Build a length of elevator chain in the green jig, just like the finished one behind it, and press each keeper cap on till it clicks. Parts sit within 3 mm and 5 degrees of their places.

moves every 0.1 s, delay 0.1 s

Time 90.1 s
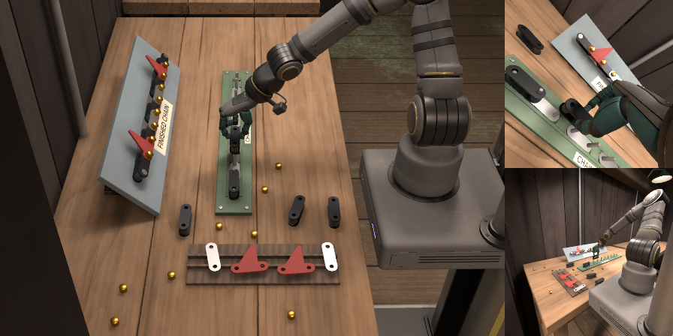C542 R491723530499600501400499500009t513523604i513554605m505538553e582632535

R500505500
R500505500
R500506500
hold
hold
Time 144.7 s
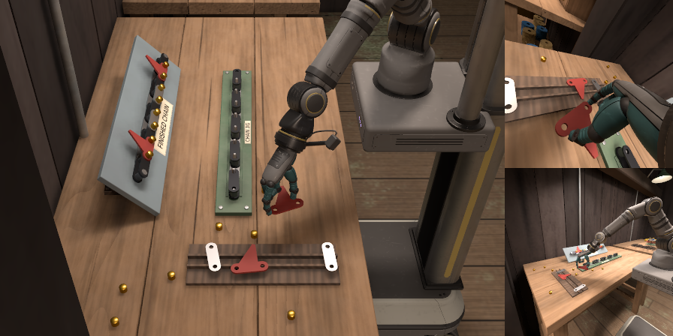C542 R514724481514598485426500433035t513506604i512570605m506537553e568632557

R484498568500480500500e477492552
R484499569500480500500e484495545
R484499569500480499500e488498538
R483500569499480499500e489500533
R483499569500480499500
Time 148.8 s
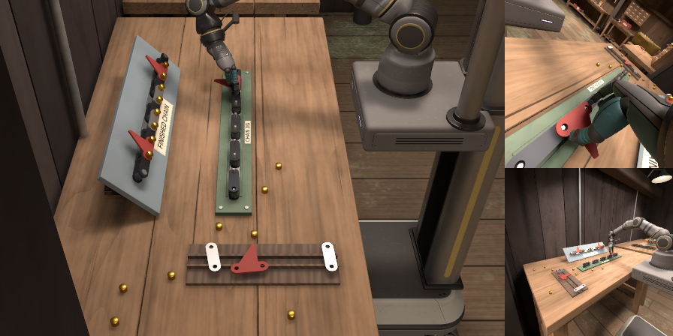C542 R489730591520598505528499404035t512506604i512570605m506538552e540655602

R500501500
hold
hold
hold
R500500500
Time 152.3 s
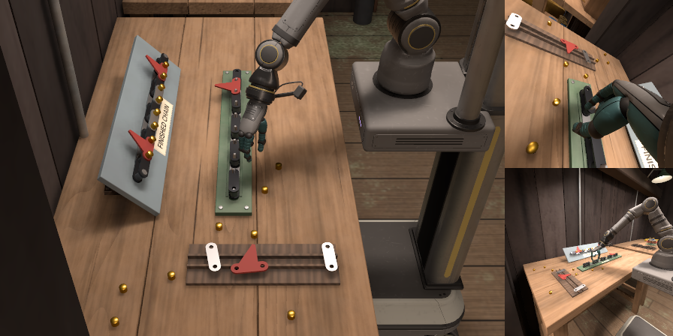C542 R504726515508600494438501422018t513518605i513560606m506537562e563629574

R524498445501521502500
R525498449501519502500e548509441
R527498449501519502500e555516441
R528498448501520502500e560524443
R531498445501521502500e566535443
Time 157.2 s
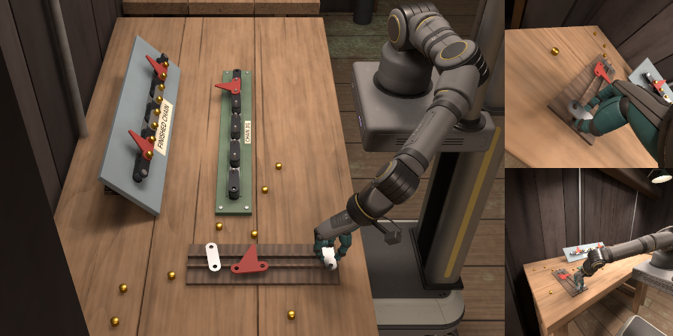C542 R539737453500600500400500500009t513524605i513554606m506537555e606671521

R487465531500501500500m500500498
R480474547
R475483558
R473492564
R473497565
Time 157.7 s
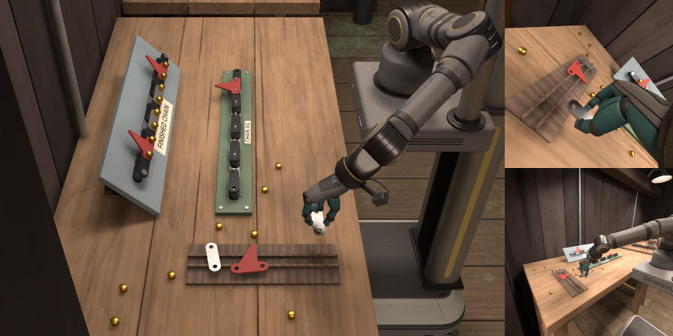C542 R531725471500600499400500500009t513524605i513554606m506537553e611655527

R472499566
R472499566501501500500
R472499566
R472500566
R472500566500501500500
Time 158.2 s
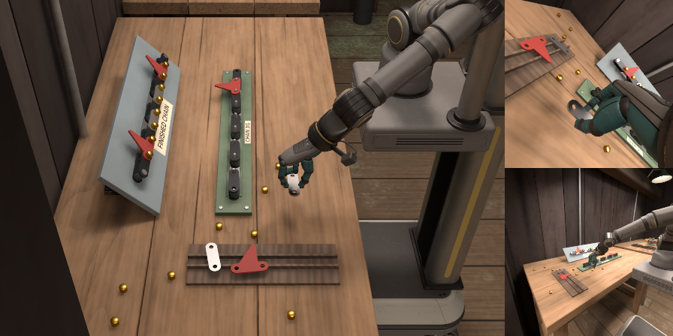C542 R522725494500600500400500501009t513524605i513554606m506537553e609645533

R472500566
R472499566500501500500
R472500566
R472500566500501500500
R472500566
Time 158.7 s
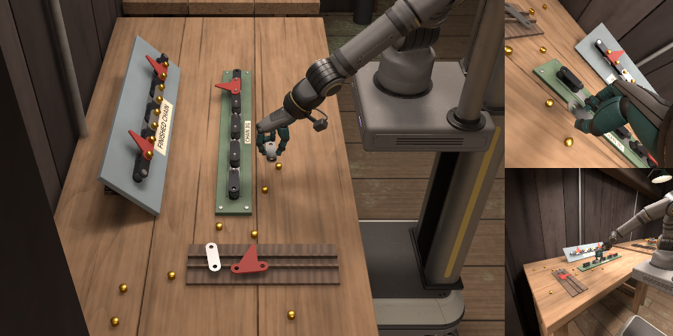C542 R509725523500600499400500502009t513524605i513554606m506537553e597633543

R472499566
R473499566
R473499566500501500500
R473500565
R474502562
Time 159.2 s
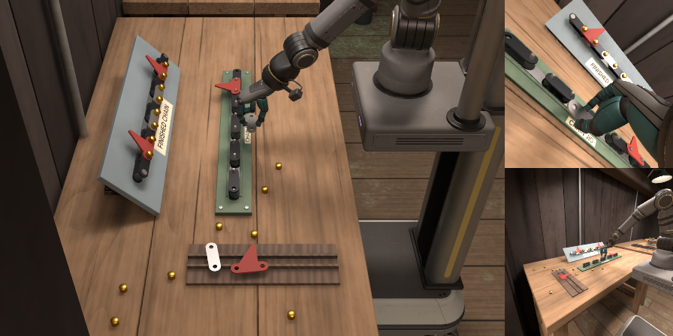C542 R500725547500600499400500503009t513524605i513554606m506537553e585627555

R475504557
R480506546
R486507533
R492506519500501501500
hold
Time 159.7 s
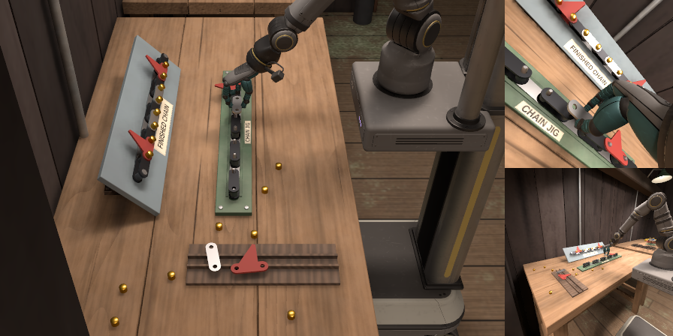C542 R491727566500600499400500503009t513524605i513554606m506537553e573625569

hold
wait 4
R500500501
R501500501
hold
hold
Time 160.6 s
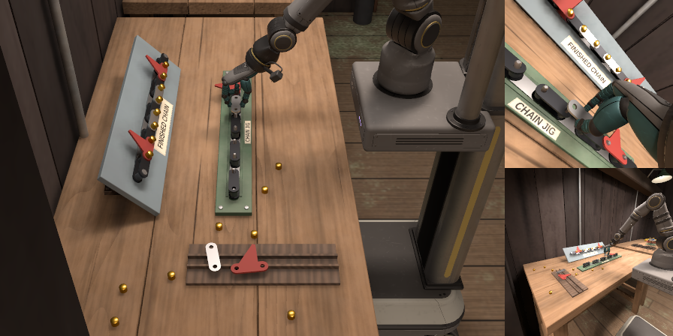C542 R491728567499600500400499504009t513524605i513554606m506537553e572625571

hold
R499502500502500499500
R499504499504500500500
R499504499504500500500
R499504500
R500505501
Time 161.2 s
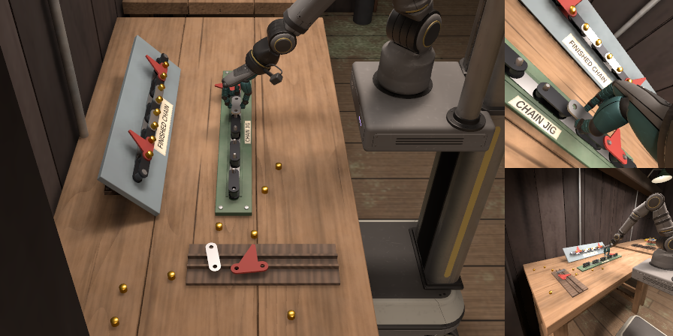C542 R491729567500600503400500504009t513524605i513554606m506537553e572626567

R500506501
R500505501
hold
hold
hold
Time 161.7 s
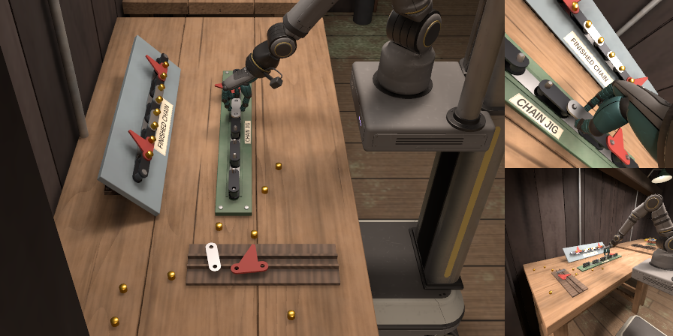C542 R491731567500600503400499504009t513524605i513554606m506537553e571627566

hold
R500502500
R500504500t502510497i501490497
Rt501503499i501496499
Rt500499500i500501500
R500501501t500499500
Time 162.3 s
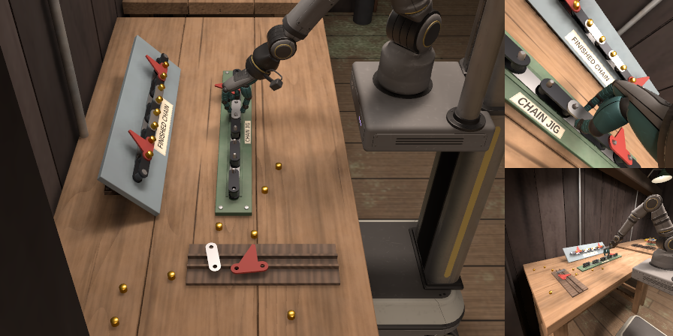C542 R491732567500600503400499504010t513523605i513555606m506537553e570627566

Rt500498500i500501500
Rt500498500i500502500
Rt500495500i500505500m500500501
Rt500496500m500499505
Ri500502500m500500505
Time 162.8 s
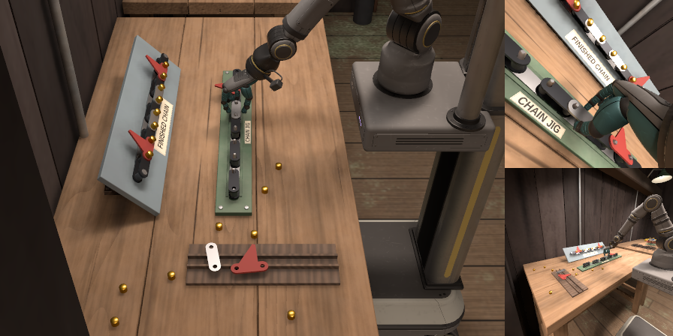C542 R491733567500600503400499504016t513519605i513560606m506537554e570627566

Rt500499500m500500505
R499499501m499500505
R499495501
R499489501m500500502
R500481500m500500501
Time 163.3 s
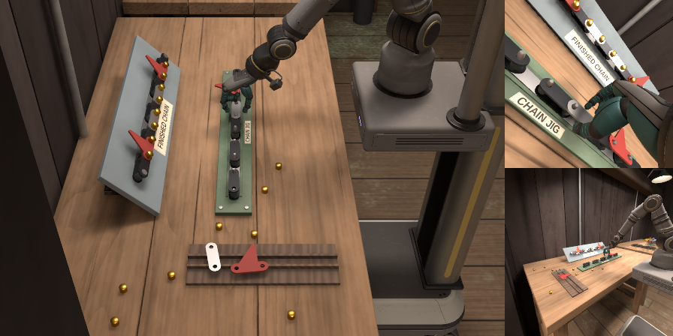C542 R491732567500600503400499504018t513518605i513561606m505536561e570627566

R500476500
R500476500
R500480501
R500487501
hold
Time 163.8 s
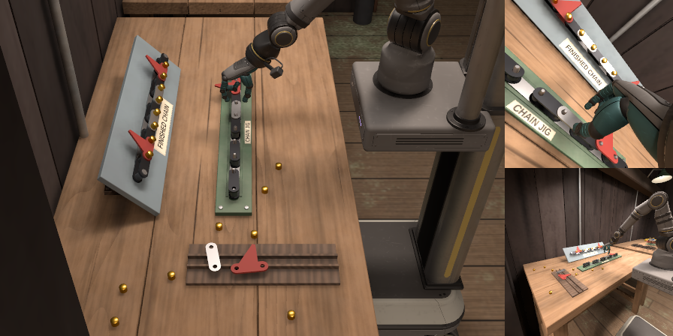C542 R491723567499600503400499504018t513518605i513561606m505536562e576624567

hold
hold
hold
B501504500
B504516500
B508532500
